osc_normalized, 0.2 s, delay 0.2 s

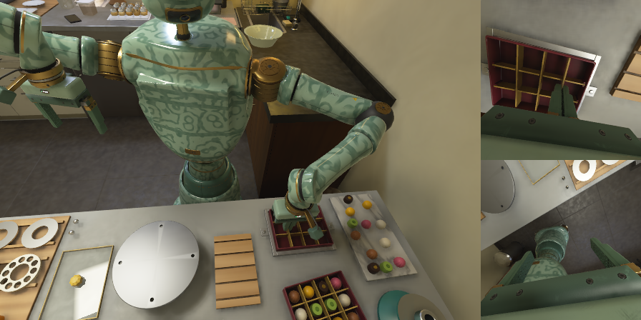R 343 -200 284, 0 1 -100, 0 -100 -1, 110. L 392 363 32, 1 0 -100, 27 -96 0, 2. Base. Camera 707 243 659, -66 -7 -75, -16 99 4

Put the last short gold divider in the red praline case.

[0.000, 0.000, 0.000, 0.000, 0.000, 0.000, -1.00, 0.002, 0.001, -0.017, 0.000, 0.000, 0.000, 0.99, 0.000, 0.000, 0.000]
